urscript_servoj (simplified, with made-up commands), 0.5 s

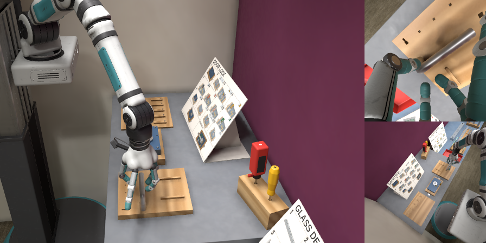R joints 56 53 89 0 39 -52, 386 -485 928, -1 1 -100, 100 -7 -1, 34, tips 0 -25 146, 112 -36 130, 15 20 146, -15 20 146, -113 -36 129. Torso joints 826. Base. Camera 360 -1421 1713, 14 85 -51, 99 -15 2
servoj([0.9799, 0.9244, 1.5520, 0.0028, 0.6753, -0.9097])
rq_move(199)
set_thumb([0.000, -0.025, 0.146])
set_index([0.112, -0.036, 0.130])
set_middle([0.015, 0.020, 0.146])
set_ring([-0.015, 0.020, 0.146])
set_little([-0.113, -0.036, 0.129])
set_torso([0.826])
set_base([0.000, 0.000, 0.0000])

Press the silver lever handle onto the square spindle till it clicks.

servoj([0.9923, 0.9704, 1.4891, -0.0041, 0.6821, -0.9660])
set_index([0.113, -0.036, 0.129])
set_ring([-0.014, 0.020, 0.146])
set_little([-0.112, -0.037, 0.129])
